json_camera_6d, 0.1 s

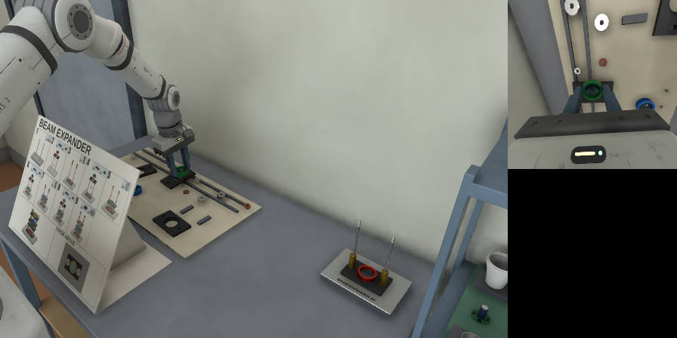R -216 -3 1120, 9 81 58, -66 48 -58, 38. Base. Camera 629, 0 -86 -51
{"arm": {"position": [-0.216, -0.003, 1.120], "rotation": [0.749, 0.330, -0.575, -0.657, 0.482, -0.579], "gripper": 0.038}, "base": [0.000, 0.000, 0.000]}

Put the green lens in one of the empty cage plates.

{"arm": {"position": [-0.230, -0.003, 1.141], "rotation": [0.694, 0.366, -0.620, -0.713, 0.468, -0.522], "gripper": 0.000}, "base": [0.000, 0.000, 0.000]}
